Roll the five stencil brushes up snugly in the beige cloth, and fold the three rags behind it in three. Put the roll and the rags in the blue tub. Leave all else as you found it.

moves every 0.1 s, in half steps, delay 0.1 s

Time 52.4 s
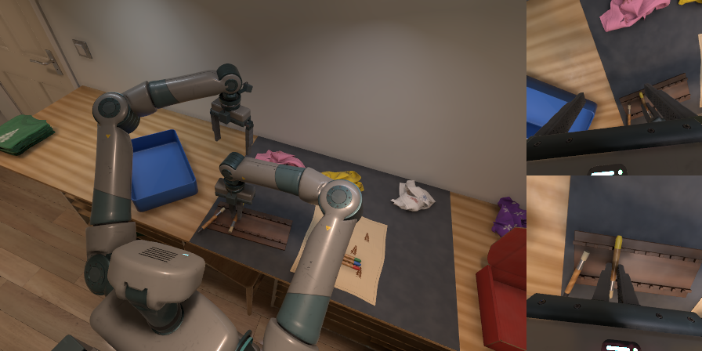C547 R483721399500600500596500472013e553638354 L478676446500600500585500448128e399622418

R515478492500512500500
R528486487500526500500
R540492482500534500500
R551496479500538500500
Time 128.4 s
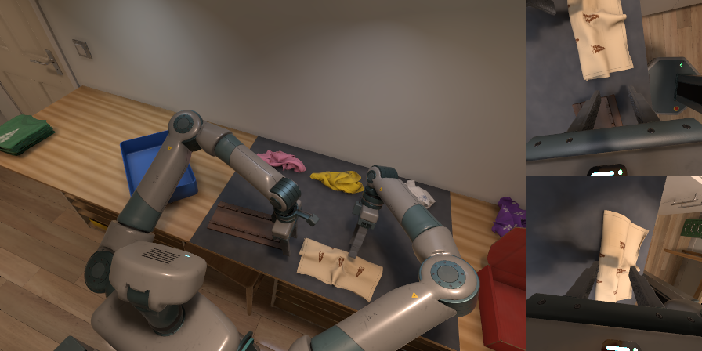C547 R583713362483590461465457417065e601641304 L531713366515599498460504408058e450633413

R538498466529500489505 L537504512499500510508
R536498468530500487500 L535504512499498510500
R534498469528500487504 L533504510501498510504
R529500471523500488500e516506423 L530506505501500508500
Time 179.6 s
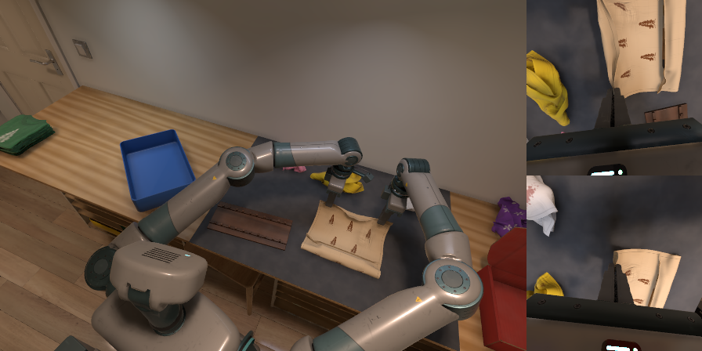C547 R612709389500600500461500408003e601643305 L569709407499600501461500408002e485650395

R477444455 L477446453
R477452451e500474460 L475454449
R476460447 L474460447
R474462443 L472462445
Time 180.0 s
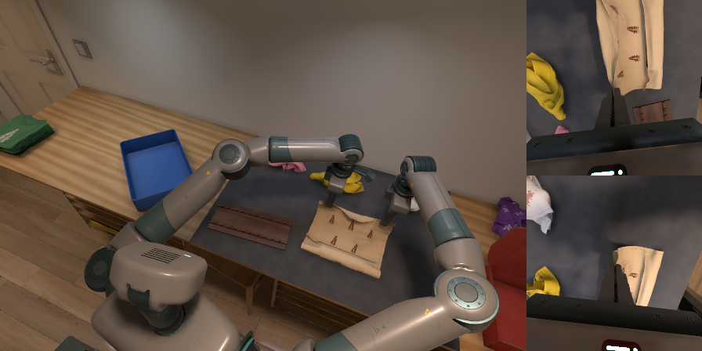C547 R609701382500600500461500408003e602639298 L566701400499600501461500408002e481643396

R472466441 L470464442
R470468440 L470466440
R470470440 L470470438e484470496
R470470440 L470474438
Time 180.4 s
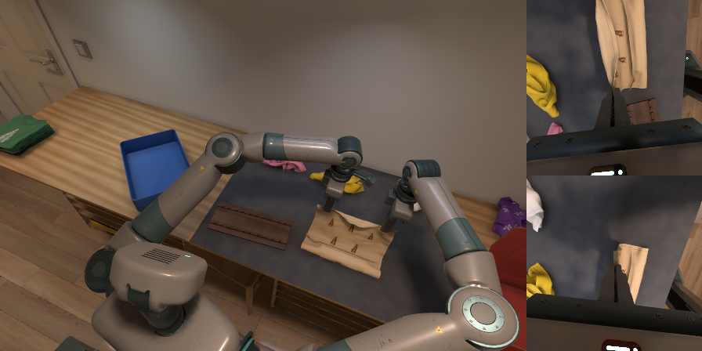C547 R605696373500600500461500408003e603636288 L561696391499600501461501408002e477638396

R472474441 L472476439
R472478441 L472480441
R472490443e505500450 L472490443
R472500443e507504451 L472500443
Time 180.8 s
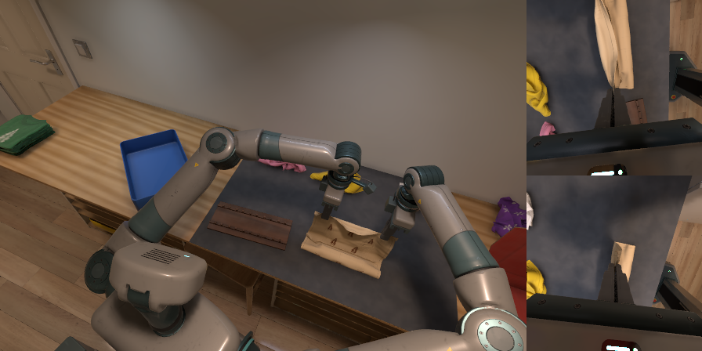C547 R601692363500600500461500408003e604635279 L558692381499600501460500408002e474633396

R472510443e507508451 L470510442
R472516443 L472516443
R472520443 L472520443e496494500
R472522443 L472522443e496494498
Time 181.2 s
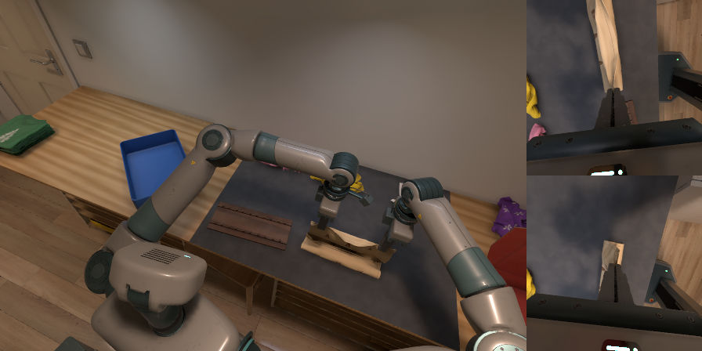C547 R597694354500600500461500408003e605636271 L554694372499600501461500408002e472631396

R472524443 L472524445
R474526445 L472526445
R475528449 L473528449
R477530451 L475530451
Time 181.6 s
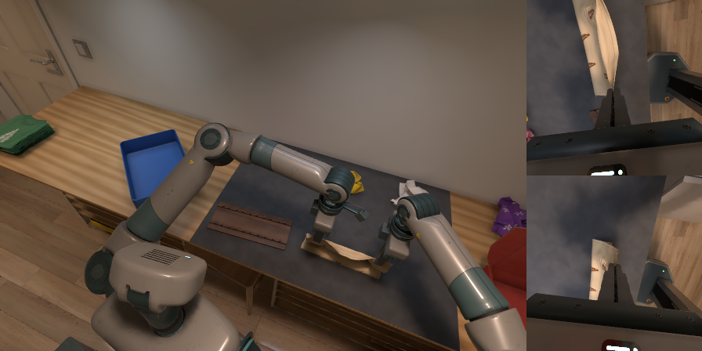C547 R594698345500600500461500408003e607639262 L550698363499600501461500408002e472629396

R477536455 L477536455
R478542459 L478544459
R480548464e507526471 L482550464e512512499
R484554466 L484554466
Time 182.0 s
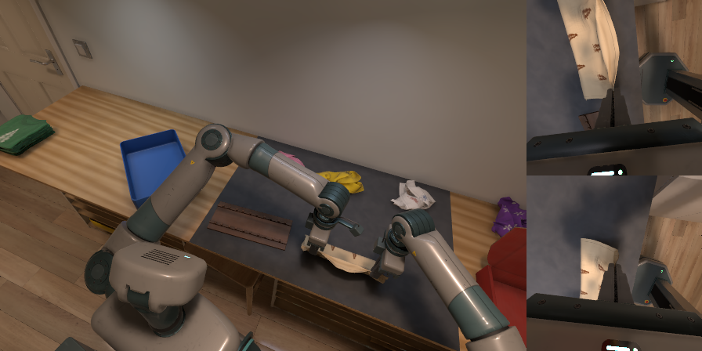C547 R590704338500600500461500408003e609644256 L546705356499600501461500408002e472630396

R485554470 L485556470
R487556474 L485556474
R490550483 L490552485
R493548491 L493548491
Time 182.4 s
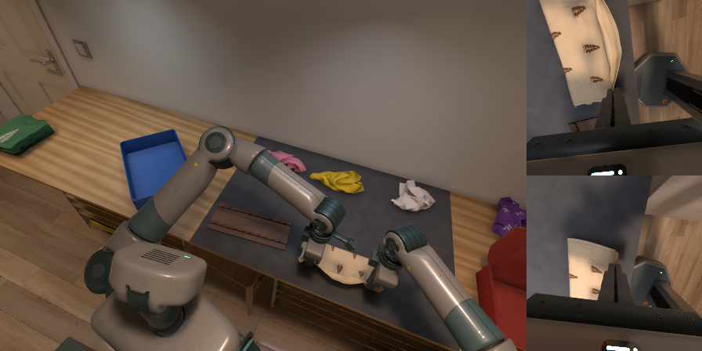C547 R589714333500600500461500408003e610648251 L545714351499600501461500408002e474632396

R496544498 L496544498
R496542500 L496542500
R498540500 L498540500e510520503
R498536500e504510502 L498538500
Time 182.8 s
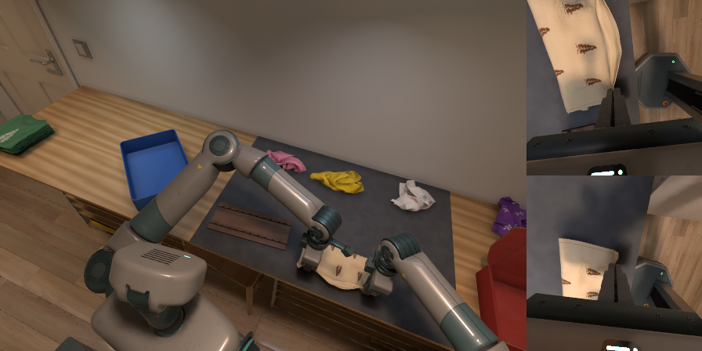C547 R588721333500600500461500408003e611652251 L544721351499600500461500408002e476636397

R498532500 L496532502
R498526500 L496526500
R496516500 L496516500
hold
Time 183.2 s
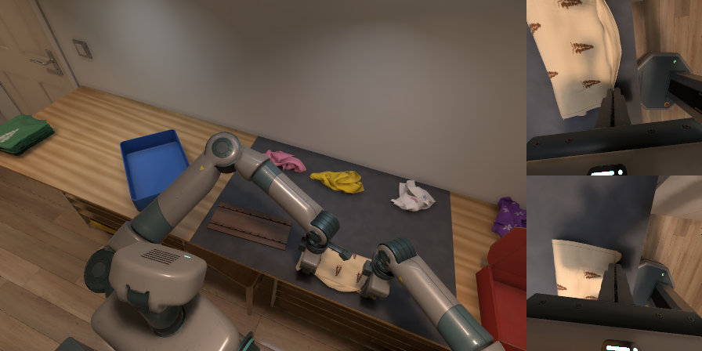C547 R588727333500600500461500408003e611654251 L544727351499600500461500408002e477638398

L498502500
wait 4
L498498500
L500498500
hold
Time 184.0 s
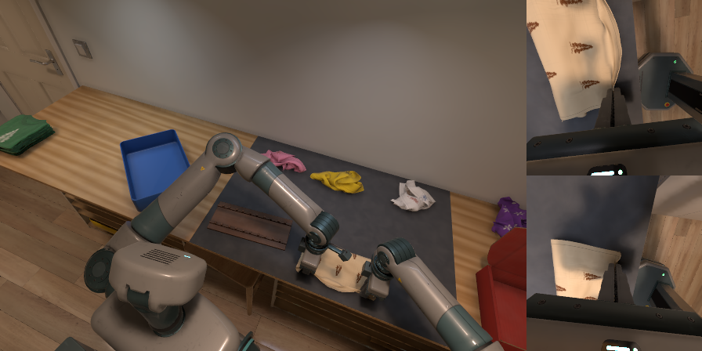C547 R588727333500600500461500408003e611654251 L544728351499600500461500408002e477639398

hold
hold
R498498500500500500505 L496498500500500500505
hold
R498498498500500498505 L496498498500500500505
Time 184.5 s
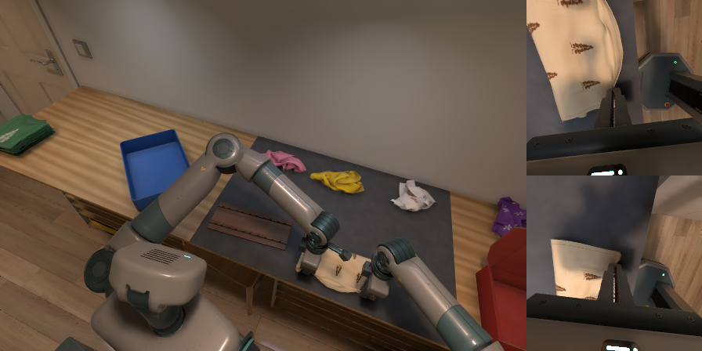C547 R588727333500600500461500408005e611654251 L545728351499600500461500408005e477639398

R496496498
R496496496500500500506 L496496496500500498505
R494496495
R496494496 L496494496
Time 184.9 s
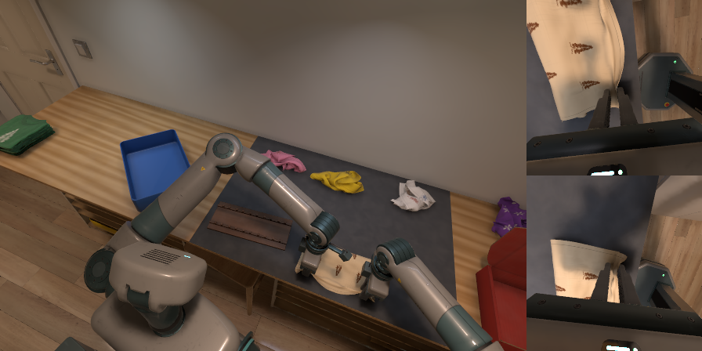C547 R588727332500600500461500408016e611654251 L544728351499600500461500408015e477639398

R494488495 L494488495
R495480493500500498504 L495480493500500500504
R493472491 L493472491
R493466489 L493466489
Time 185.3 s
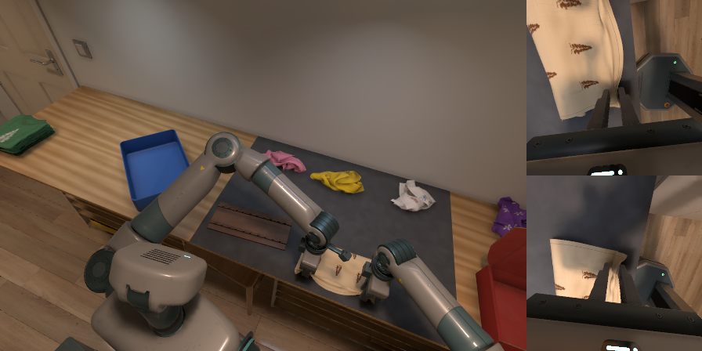C547 R588726332500600500461500408020e611654250 L544726350500600500461500408019e477638398

R493466489500500500500 L493466489
R493470491 L495470491
hold
R496488498 L496490498500500500503
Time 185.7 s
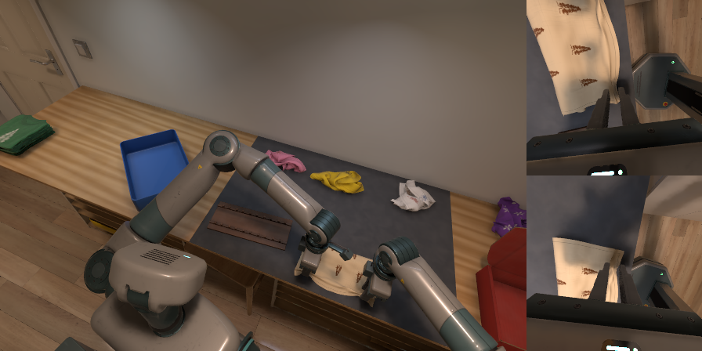C547 R587721330500600500461500408020e611653249 L543721349499600501461500408019e476636397

hold
hold
hold
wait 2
R502494504500500500508 L498494504500500500505
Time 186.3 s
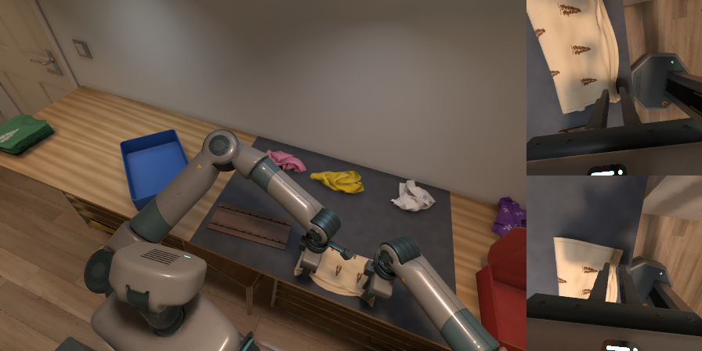C547 R587720330500600500461500408020e611653249 L543720348499600501461500408022e476635396

R505490509500500500514 L499490510500500500511
R508486515 L500484518
R510482519500500500506 L501482524500500500506
R514482522e498484520 L501482528
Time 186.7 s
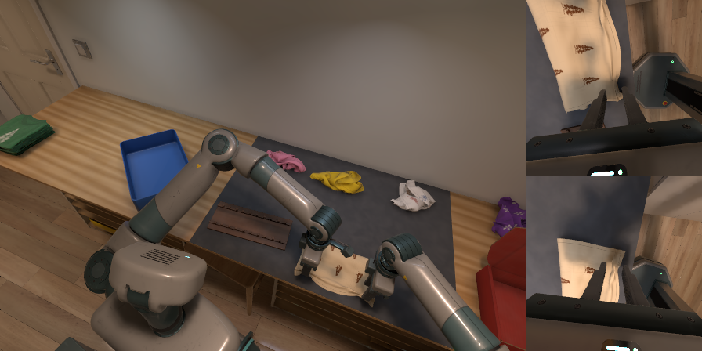C547 R588719332500600500461500408041e611652250 L544719350499600501461500408039e475635397

R515484526500500500507e498482522 L503484530500500500507e491498507
R517490530 L504490535
R520494536500500498506 L508496541500500500507
R522498543 L511500547
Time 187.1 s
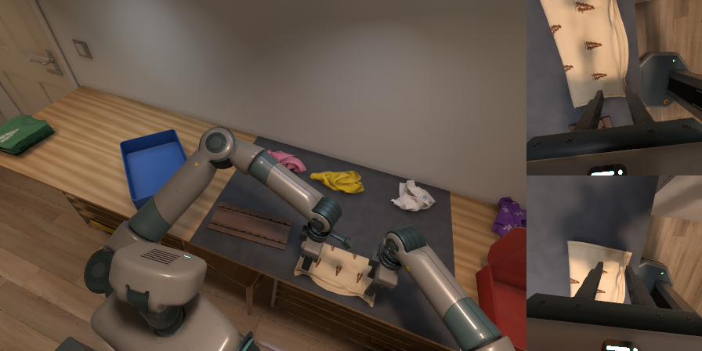C547 R591717336500600500461500408054e610650253 L545717355499600500461500408054e473635398

R525500547500500498507 L514502554500500500507
R527502551 L516502556
R527504551500500500507 L516502556500500498507
R525502549e499490546 L514504554e499514510
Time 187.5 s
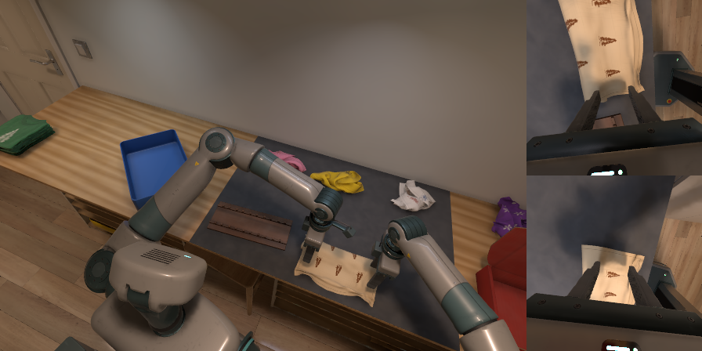C547 R595717344500600499461499408068e610648259 L547717364499600500461500408068e472637401

R523504547502500500507e497490544 L512504552502500500506
R520502540 L511504543
R517504532 L510504535
R510508521 L506508523
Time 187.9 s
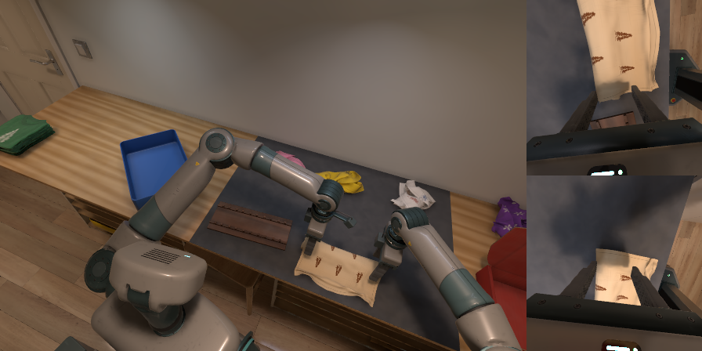C547 R599718351499600500461500408074e610646266 L550718372499600500460500408073e472639403

R503512512 L503512512500500498500
R500516504 L498516504
R498518500 L498520500
R498520500 L496522500
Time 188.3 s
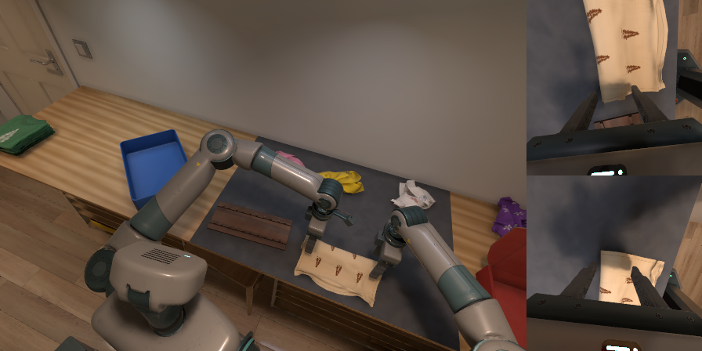C547 R601720353500600500461500408074e610647269 L550721374499600500460500408073e472641404

R498524500 L496524500
R496524500 L496524500
R496524500 L498524500
R496522500 L498522500
